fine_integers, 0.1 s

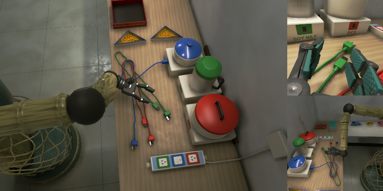R 850 -157 75, 77 -57 -30, -63 -76 -18, 54. Camera 661 -609 1092, 14 41 -90, 95 -32 1
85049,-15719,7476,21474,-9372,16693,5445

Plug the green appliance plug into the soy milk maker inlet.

85695,-16711,6567,20705,-10137,15832,4302
